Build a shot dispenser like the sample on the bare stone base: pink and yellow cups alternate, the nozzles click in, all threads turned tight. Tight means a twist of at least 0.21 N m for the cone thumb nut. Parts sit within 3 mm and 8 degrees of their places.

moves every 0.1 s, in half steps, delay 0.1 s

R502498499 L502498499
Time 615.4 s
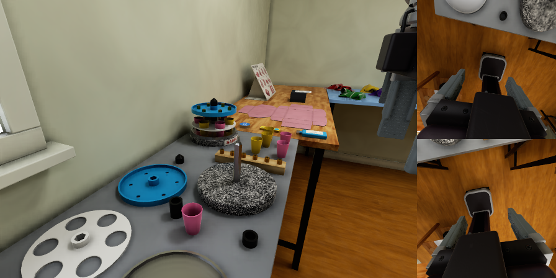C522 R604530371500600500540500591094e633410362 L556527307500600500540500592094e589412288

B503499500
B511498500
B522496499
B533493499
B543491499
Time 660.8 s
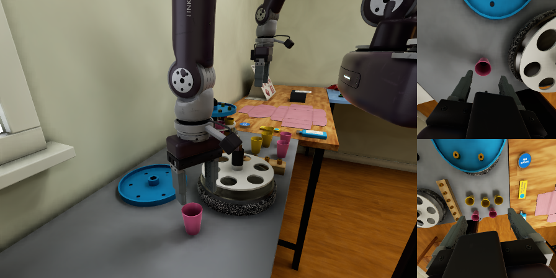C522 R550530463500600500542500591094e577417431 L491571343501600500582500557061e503447337

L496516498
hold
hold
hold
L502514499500500500497
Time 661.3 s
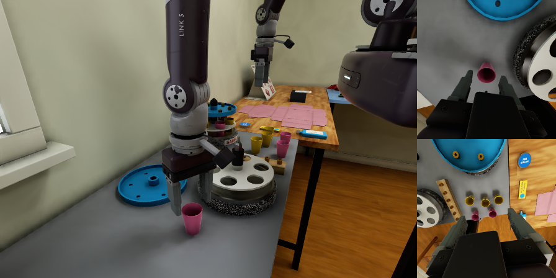C522 R550530463500600500542500591094e577417431 L490574342500600500582500557061e503449337

L502528499500500500495
L502532499
L500528497
L500516497
hold
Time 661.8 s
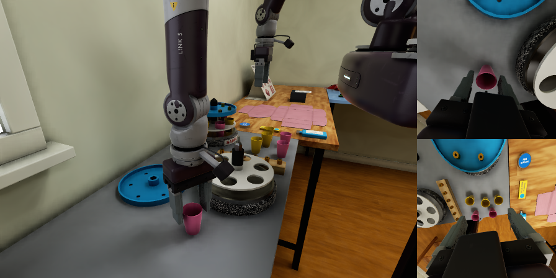C522 R550530463500600500542500591094e577417431 L490581342500600500582500557056e501456338

hold
L502498499500500500486
L502498499
hold
hold
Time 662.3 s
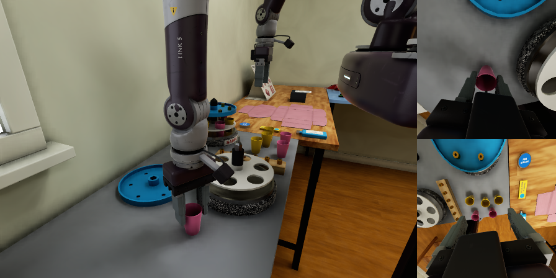C522 R550530463500600500542500591094e577417431 L490581342500600500582500557044e501456338

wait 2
L505478507500496500500
L507456517500492500500
L513438532500484500500
L518426546500478500500
L522422556500474500500
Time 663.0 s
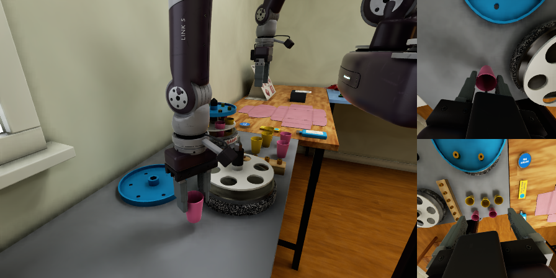C522 R550530463500600500542500591094e577417431 L492571348500600500577500564044e507444342

L523426564502472499500
L526442572502470499500
L529462580502468499500
L531486586502466499500
L530506582502468499500
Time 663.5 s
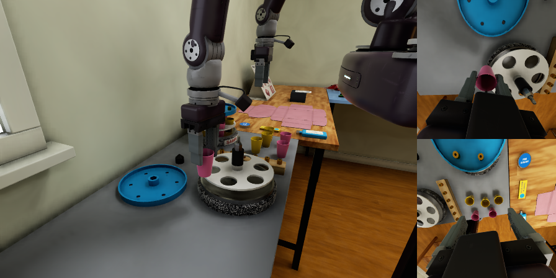C522 R550530463500600500542500591094e577417431 L498556367499600500556500583044e519435352

L523518562502478499500
L513522537502486499500
L506516515
hold
L503500498500500500500
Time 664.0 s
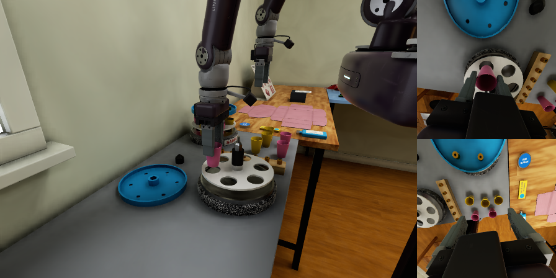C522 R550530463500600500542500591094e577417431 L502560379500600500543500590044e521439359

hold
hold
hold
L498520497
L497540495
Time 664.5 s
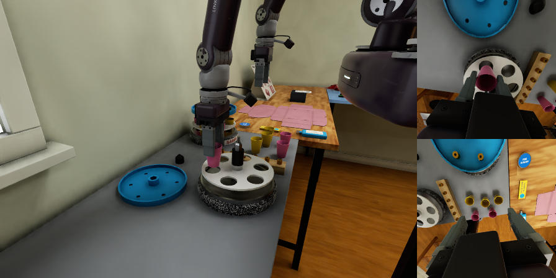C522 R550530463500600500542500591094e577417431 L502561379500600500543500590044e521441360

L498546497
L500544497
L503534498
L502522499
hold
